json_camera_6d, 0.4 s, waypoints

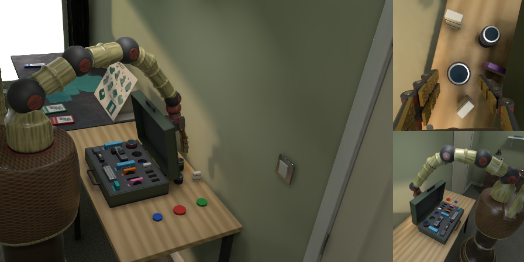R -92 104 2088, 9 95 30, -72 27 -64, 69. Base. Camera 1209, 10 -87 -48
{"arm": {"position": [-0.092, 0.104, 2.088], "rotation": [0.688, 0.160, -0.708, -0.721, 0.270, -0.638], "gripper": 0.069}, "base": [0.000, 0.000, 0.000]}

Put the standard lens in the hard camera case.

{"arm": {"position": [-0.089, 0.131, 2.097], "rotation": [0.683, 0.162, -0.713, -0.726, 0.259, -0.637], "gripper": 0.069}, "base": [0.000, 0.000, 0.000]}
